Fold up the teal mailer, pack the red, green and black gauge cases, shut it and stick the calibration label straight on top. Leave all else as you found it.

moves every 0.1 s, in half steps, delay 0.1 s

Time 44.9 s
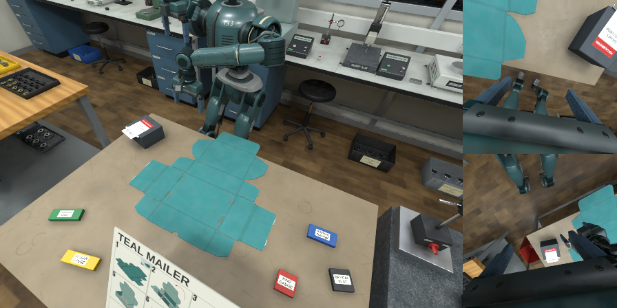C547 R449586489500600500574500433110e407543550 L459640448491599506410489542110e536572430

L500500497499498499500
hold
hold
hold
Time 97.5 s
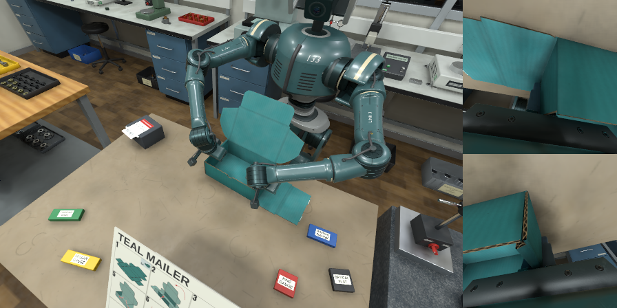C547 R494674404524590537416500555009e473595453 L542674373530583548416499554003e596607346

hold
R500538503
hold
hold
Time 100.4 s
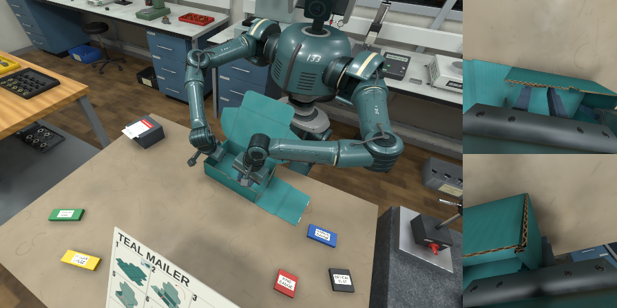C547 R494675404525590536417500556009e472596453 L517664365486598510418483554030e597597344

L506458506
L507452507
R496500504 L514456506500500500488
R469500520 L530470501503500503500
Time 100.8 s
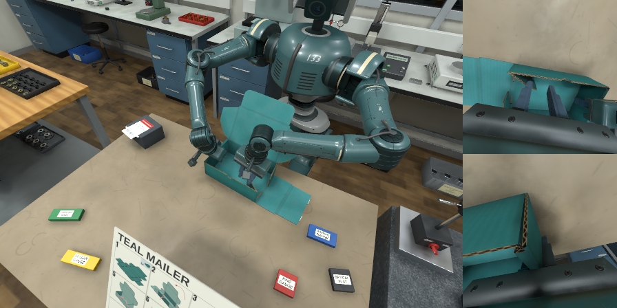C547 R494675404524590536416500555009e472596453 L519656366485598509418482554030e598593344

R440500539 L544482498504500504481
R426500547 L551488497506500506500
R427500549 L549492495504500507490
R433500546e478492540 L542500497504500507500
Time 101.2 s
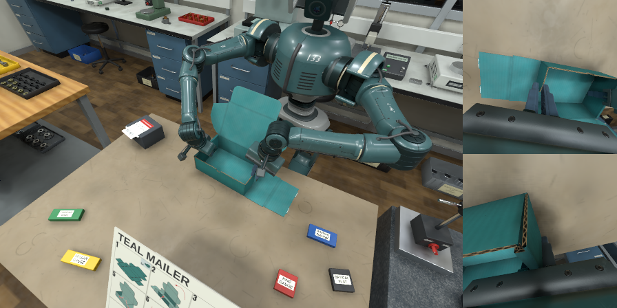C547 R482675412524590536416500555009e468595460 L528652366481597512418478553003e609592342

R437500542e482492536 L535506501504500504500
R445500536e486496528 L523512505
R451500533e489496523 L513516510
R455500529e492498520 L506518514
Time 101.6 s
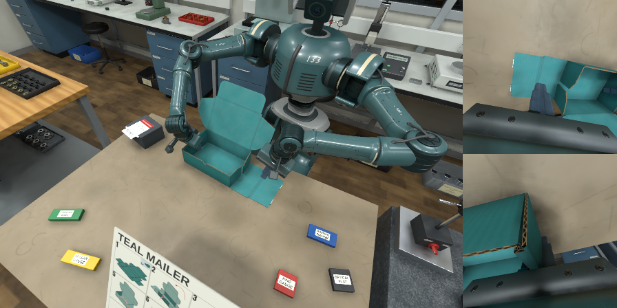C547 R469675421524590536416500555009e464594468 L535653366478597514419474553000e618593342

R456500530 L504522516
R456500530 L502524516
R455500529 L500522514
R456500527 L500522517501502501500
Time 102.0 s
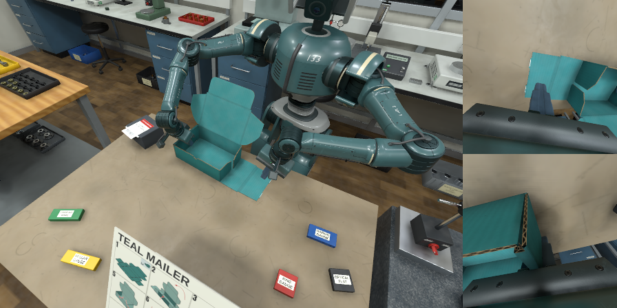C547 R459675427524590536416500555009e462593473 L535658369479597514419475553000e618595342

R462500527 L502520516
R478500517 L500512508500500500500
R490500507
L500502500
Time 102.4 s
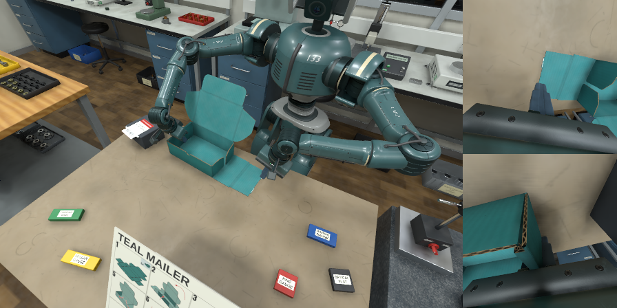C547 R452675432524590536416500555009e460593476 L535661372478597514419474553000e617597342

hold
hold
hold
R500500500499500496500 L513528496
R499500501494500492500 L523558494
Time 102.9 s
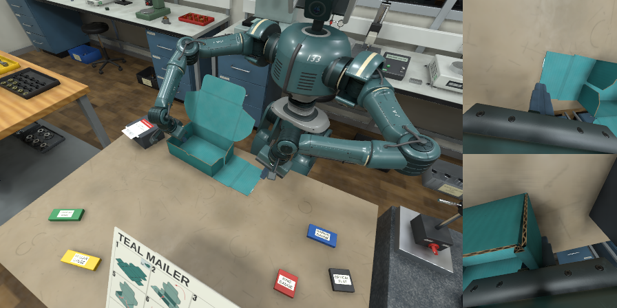C547 R452675432524590536416500555009e460593477 L535662372478597514419474553000e617597342

R499500501494500492500 L517568497e506522503
R500500500496500493500 L501558501
L486540511
L475520517
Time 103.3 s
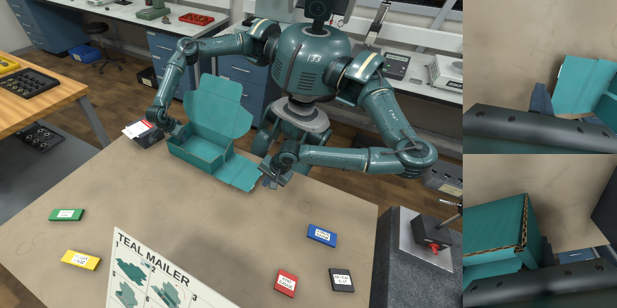C547 R452675432529590533416506555009e460594478 L538674371479597514419474553000e618601342

R500500500500500497500 L471502519
L471484519
R500500500501500501500 L472460517504500501500
R500500500503500503500 L473438516508502500500
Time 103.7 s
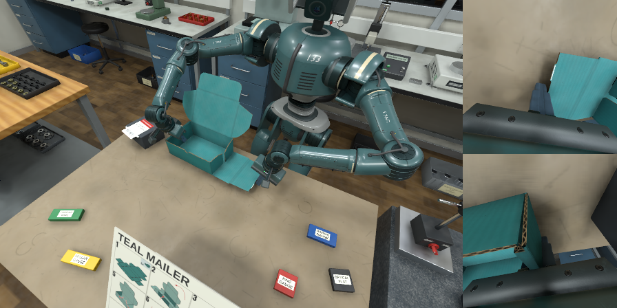C547 R452675432530590533417508555009e460595478 L532675375479597514419474553000e612603343

R506500497503500503500 L469428520510504501500
R507500496501500501500 L466432523511504503500
R506500497501500501500 L462436527511502503500
R504500496503498503500 L455438532511502503510e460474503
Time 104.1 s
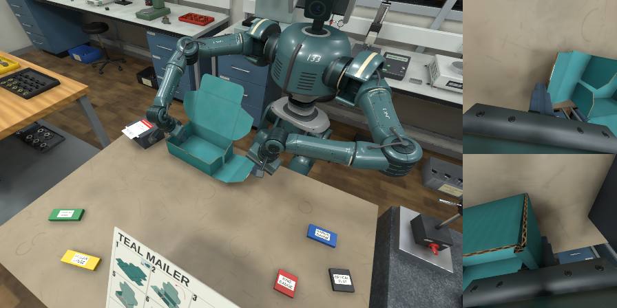C547 R452675432526590535417503555009e460594477 L527662378478595521420470553000e608599343

L449444534513504501509e455482506
R504500499503498500500 L445452536516504501520e448490510
R503500500 L444464537517504500500
R503500500500500500500 L442472539516506501522
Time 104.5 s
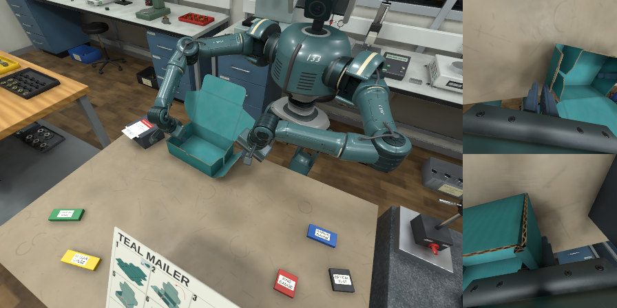C547 R452675432524590536417500555009e460594476 L516650385478593530422465551013e599595344

L442486539514506500500
L448500536511504500522
L454510530510504498500
L461516526510504498523
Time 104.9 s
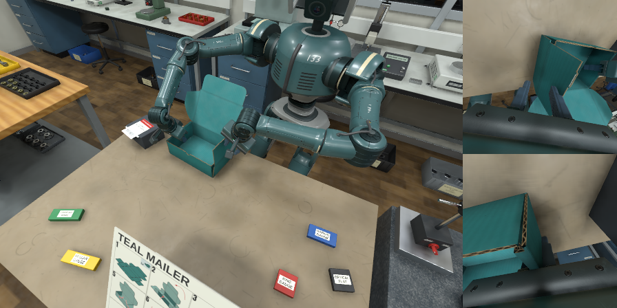C547 R452675432524590536417500555009e460594477 L504646393480589541424460550044e586597348

L471524519507502499500
L478532514506502497511
L480544514504504493500
L480556514504506487488
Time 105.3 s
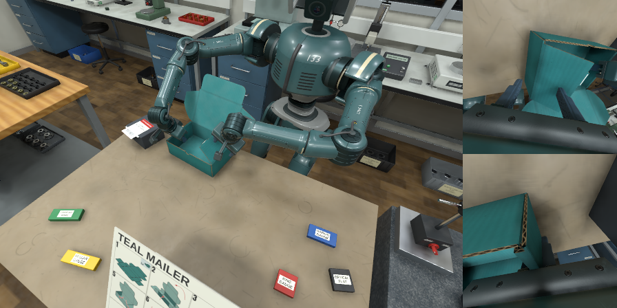C547 R452675432524590536417500555009e460594477 L498651398483587546424458550070e579601352

L486560511500504477500
L494558506494504469477
L504550504490504465500
L511546506485502463491
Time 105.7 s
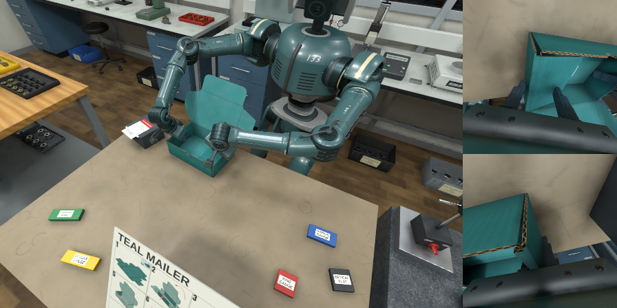C547 R452675432524590536417500555009e460593477 L494663400498588547420470552051e568605360

L514550511484500465500
L514548514484500468491
L513530507488500480492
L509510503496500493490
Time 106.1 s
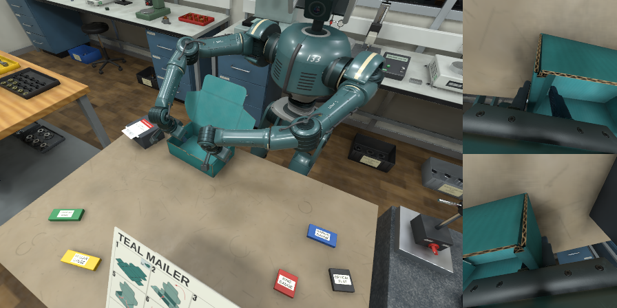C547 R452675432524590536416500555009e460593477 L497672402521590538416496555034e558607372

L507500496499500499490
L507498496500502500490
L508498494499502499490
L511496494499502499490
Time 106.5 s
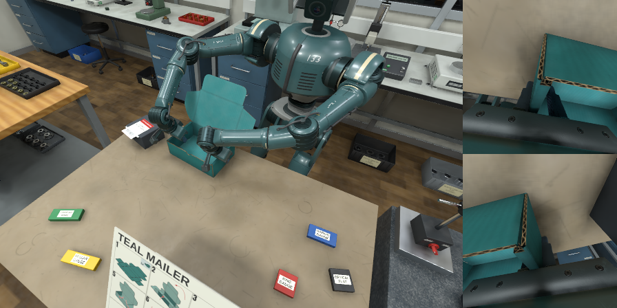C547 R453676432524590536416500555009e460594477 L498673402523590537416499555027e558607372

L510496493497500497490
L510496493497500497490
hold
hold
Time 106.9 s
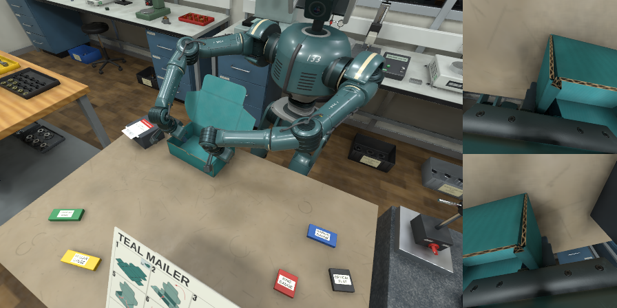C547 R453676432524590536416501555009e460594477 L500672401522590538416498554013e560607369

L501500499497502497497
L503500497497502497494
L501500499499502499494
L501500499499502499495
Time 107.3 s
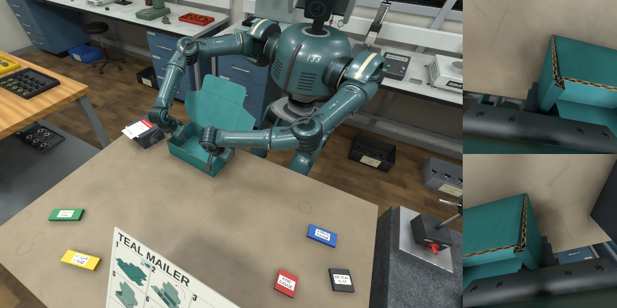C547 R453675432524590536417500555009e460594477 L500672400523590537416499554010e559607369

L503500500499502499495
hold
hold
hold
L501512499
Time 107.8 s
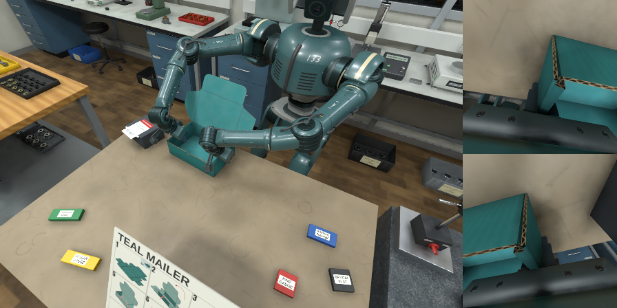C547 R453675432524590536416501555009e460594477 L500672400523590537416499554009e559607369

L501526499
L503532500
L504540499
L504542499
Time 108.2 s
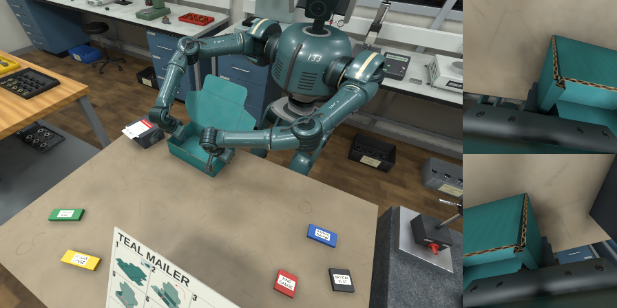C547 R453675432524590536417499555009e461594476 L500673400523590537416499554009e559607370

hold
hold
L504540499500502497509
L504536499
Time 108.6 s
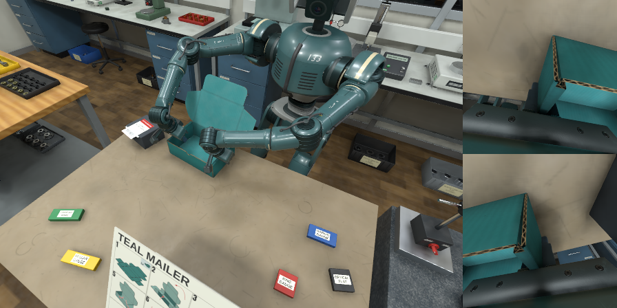C547 R453675432524590536417500555009e461594476 L500674400523590537416499554009e559607370

L504520501500502497509
L506498503
L506494503
hold
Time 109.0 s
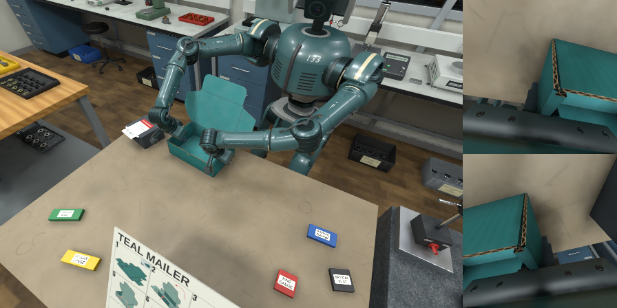C547 R453675432524590536416500555009e460594477 L500675400523591536416499555010e559608370

hold
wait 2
R496498499499500501510 L503500500501502499490
R494492494499500501514
R490474487
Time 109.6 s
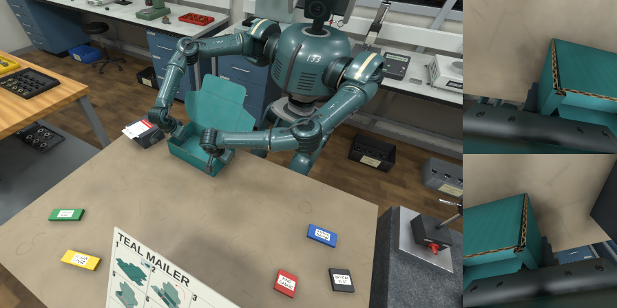C547 R453675432525590537416500555009e460594476 L500675400523590536416499554010e559608370

R486454480
R478426468
R477408466494502497506
R490416493484502493500
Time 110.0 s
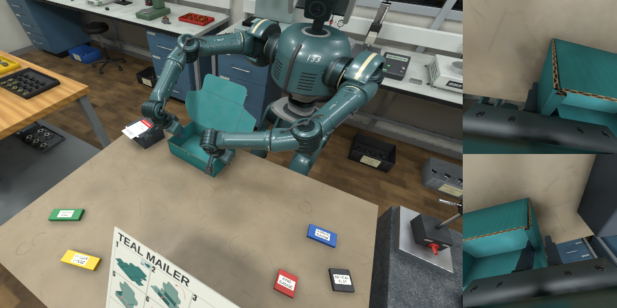C547 R449664427523590537416499555023e461590474 L501675400523590537417499555009e559608369

R505422524469502489495
R518430554455504486500e476462647
R528432569446504484495e491472678
R533434575443504484500e509498682
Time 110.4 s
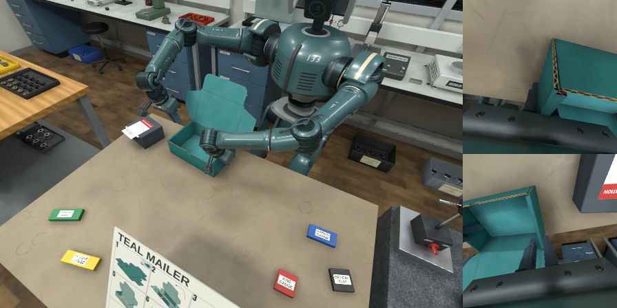C547 R451647434531594513418520554011e458581492 L500675400523590536417499555009e559608370

R533430575443504484500
R533430575443504484500
R532430576442504482490
R533430577443502481500
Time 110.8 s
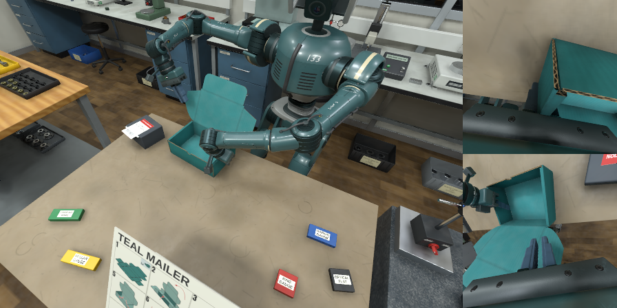C547 R458632450541587473423549541005e464584530 L500675400523590537417499555009e559608370

R533436575445502485500
R538470567448500499500
R544506558451500513500
R551530533461500517500e596548571
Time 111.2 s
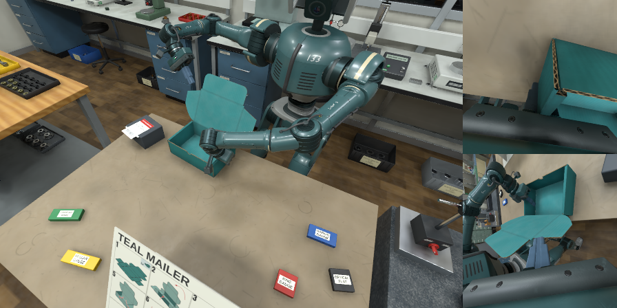C547 R465622465544567441426565518000e482594556 L500675400523590537417499555009e559608370

R551538508470498516500e571538544
R548540474485498510500e530518515 L500500500
R540534447e487498490
R522518438506500497500
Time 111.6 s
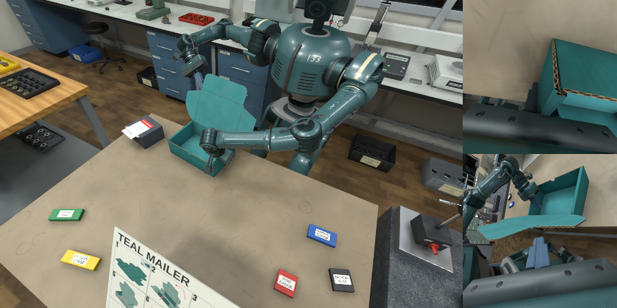C547 R476630464538559429420559506000e497601566 L500674400523590536417499555009e559608370

R499502441511500491500
R480488444518500487500
R470482445522500486500
R465486441525500483500
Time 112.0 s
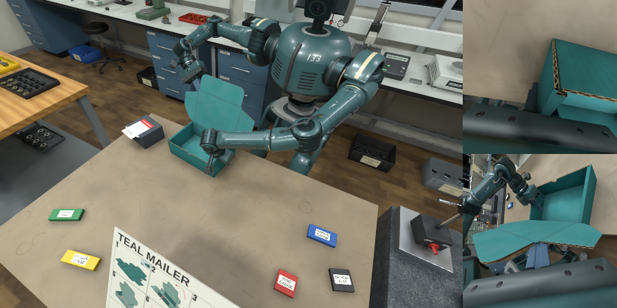C547 R475630451543564436424563512000e484596558 L500675400523590536417499555009e559608370

R463490441525502483500
R463498441524502484500
R461508442521500487500
R461516442521500487500
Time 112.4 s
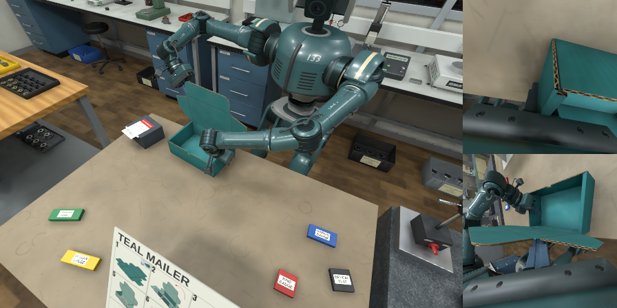C547 R467628439551569448432569524000e469587540 L500675400523590537416499555009e559608370

R467520448520500488500
R480514466511500494500
R496504493
R516490527490502507500
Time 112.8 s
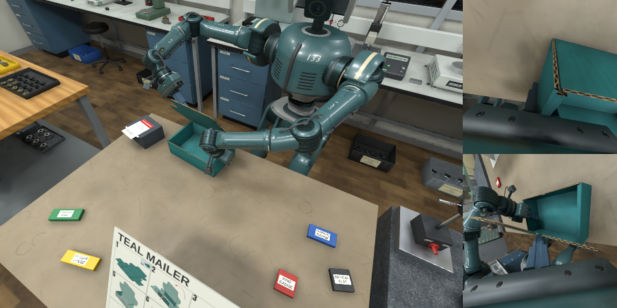C547 R461632430556570456437570532000e461584523 L500675400523590537416499554009e559608370

R532482551480502512500
R539484563475500514500
R540492565475500517500
R540498562473500519500
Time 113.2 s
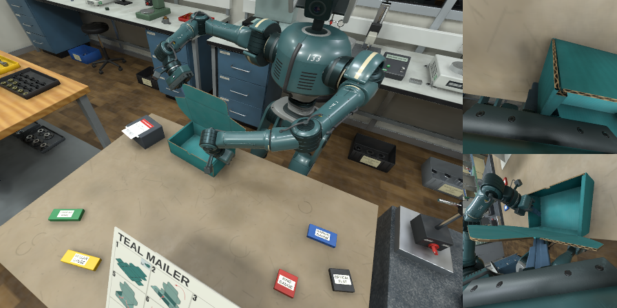C547 R468629441549568446431568523000e467587538 L500675400523590537416499555009e559608370

R540502556473500516500
R526504536483500509500
R509502514494498503500
hold
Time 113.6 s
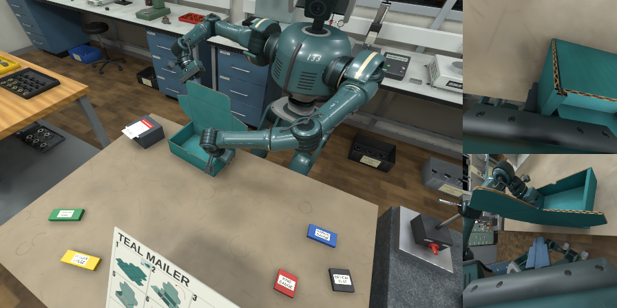C547 R474629450542563435424564513000e481593555 L501675400523590536417499555009e559608370

R500500500
hold
hold
R468490516e503506500 L499496499500500497510
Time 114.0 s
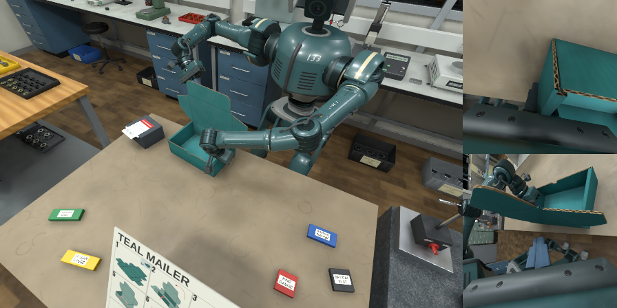C547 R474629451543563436424564512000e481593555 L500675400523590536417499555009e559608370

R437478533e501508501 L497492497500500497514
R427468540 L496486496
R435460535 L494474489
R462436519 L487450479
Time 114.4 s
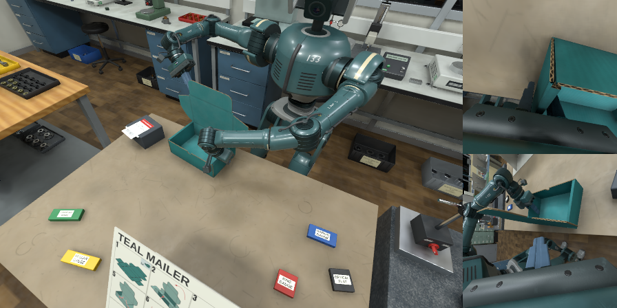C547 R462624457543563436424564512000e481594555 L500672399525590536417500555023e559607370

R486420506 L481430471
R499442501 L480418469
L481414471500498500500
R500498500 L487406482
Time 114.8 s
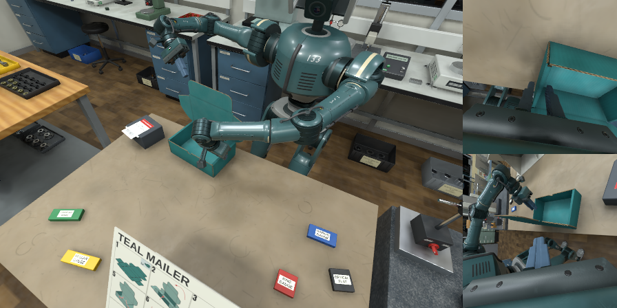C547 R459611459543564436424564512000e479593554 L496657393524590537417500555023e557600370

L496406493
L499440499
L500478500
hold
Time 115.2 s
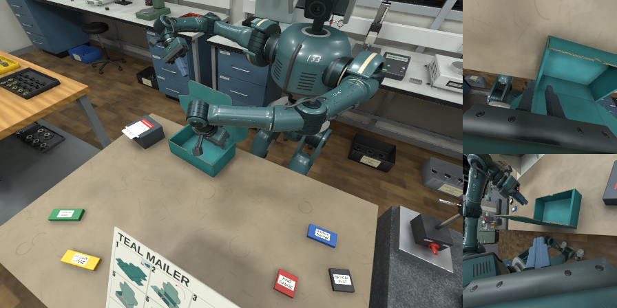C547 R459611459543563436424564512000e479593554 L495641392524590537416500555023e556591370

hold
B500499500
B501495503
B504487507
B507479511
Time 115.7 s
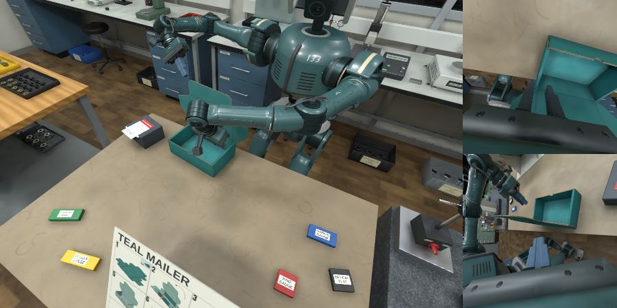C547 R458611459543564436424564512000e478593554 L495641392524590537416500554023e556591371

B508474513
B508473514
B508475513
B506480510
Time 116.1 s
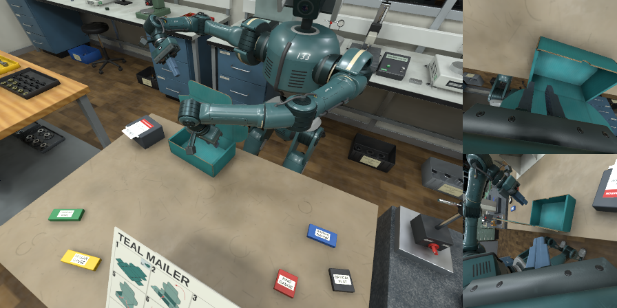C547 R449611459546563438424564509000e466593554 L488641394522590538414500551023e550591374

B503489506
hold
hold
hold
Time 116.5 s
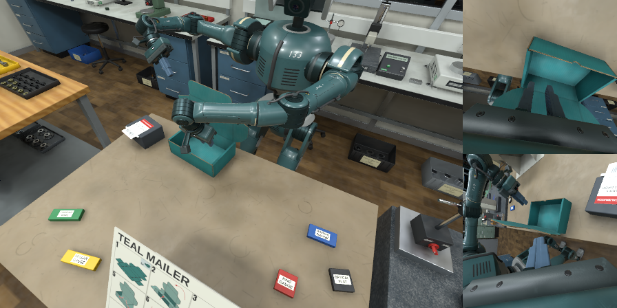C547 R444611459547563439424564508000e459593555 L484641394522590538413500550023e547591377

hold
hold
hold
hold
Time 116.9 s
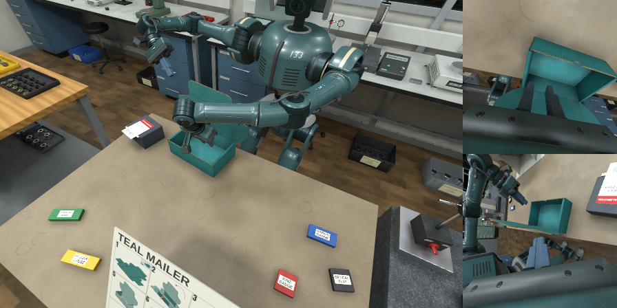C547 R444611459547563439424564508000e459593555 L485641394522590538413500550023e547591376

L526510456492498506507
L553518412483498509513
L565520390480498512500
L565520390479498513507
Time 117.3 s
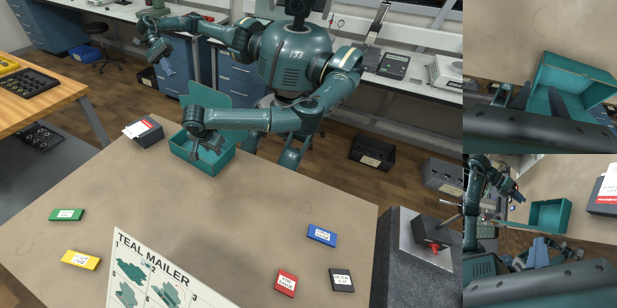C547 R444611459547563439424564508000e459593555 L492644382517593531413500549036e554590370

L564520395479498510500
L564520395479496510506
L564520395479496510500
L564520395480498512507
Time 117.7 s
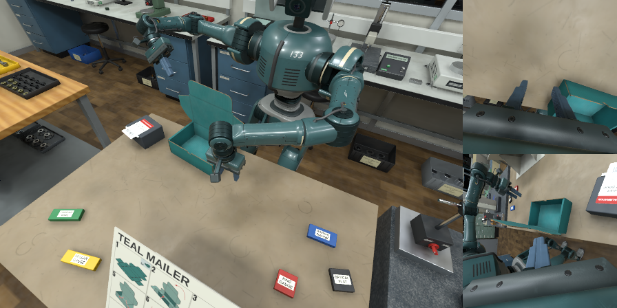C547 R444611459547563438424564508000e459593555 L506648359508598516411500546049e573589358

L564520395479498510500
L564520395479498510506
L562518393479498510500
L564518395479498510507
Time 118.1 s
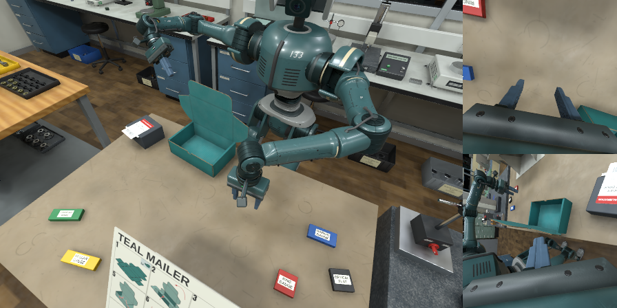C547 R444611459547563439424564508000e459593555 L519652336500600501411500545062e590589353

L565520393479496510500
L565520393479496510506
L562518393477496512500
L561516395477498512507e550502501
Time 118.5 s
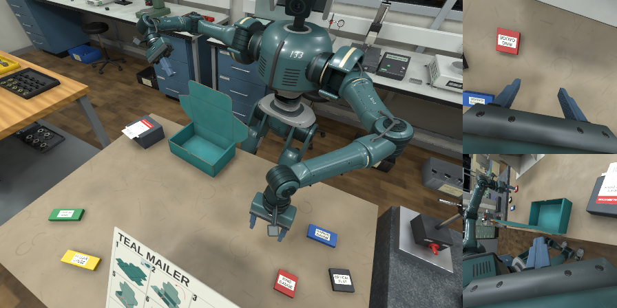C547 R444611459547563439424564508000e459593555 L533657313493599485410500543076e603591351

L561516398479498510500e541506504
L557514407480498509500e535510504
L538512439486498506500
L514504474
